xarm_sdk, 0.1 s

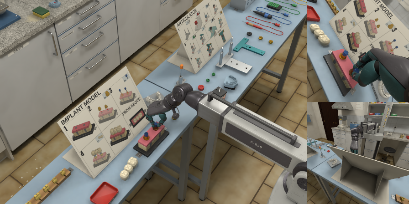R 705 -26 975, -1 -1 -100, 92 38 -1, 9, tips 17 35 121, 24 57 122, 6 60 122, -8 28 64, -17 31 57. Base. Camera 119 890 2227, 38 -59 -71, -84 -54 -1
arm.set_servo_cartesian([705.2, -26.0, 974.8, -179.5, 0.4, 112.4])
arm.set_gripper_position(78)
arm.move_thumb(17.3, 34.8, 121.0)
arm.move_index(24.1, 57.0, 121.7)
arm.move_middle(6.0, 59.7, 122.2)
arm.move_ring(-7.8, 28.4, 64.2)
arm.move_little(-17.0, 31.1, 56.7)
base.move(0.0, 0.0, 0.0)

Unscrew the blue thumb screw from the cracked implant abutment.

arm.set_servo_cartesian([706.6, -28.1, 976.1, -179.9, 0.1, 140.0])
arm.set_gripper_position(0)
arm.move_thumb(15.7, 53.8, 112.7)
arm.move_index(22.1, 49.2, 119.6)
arm.move_middle(5.6, 51.1, 118.3)
arm.move_ring(-8.0, 28.6, 63.4)
arm.move_little(-16.5, 30.8, 58.0)
base.move(-0.1, -0.1, 0.0)
